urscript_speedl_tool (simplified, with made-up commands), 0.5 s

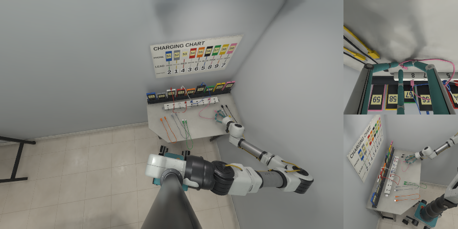R 409 1065 421, -11 71 70, -91 -35 21, 18, tips 0 -15 199, 13 8 200, -14 8 200. Base. Camera 1081, -1 93 36, 100 1 0

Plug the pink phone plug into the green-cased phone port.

speedl(in_tool([-0.028, 0.016, -0.032, 0.07, 0.43, -0.21]), a=5)
rq_move(225)
set_thumb([0.000, 0.000, 0.000])
set_index([0.000, 0.000, 0.000])
set_middle([0.000, 0.000, 0.000])
set_base([0.000, 0.000, 0.000])
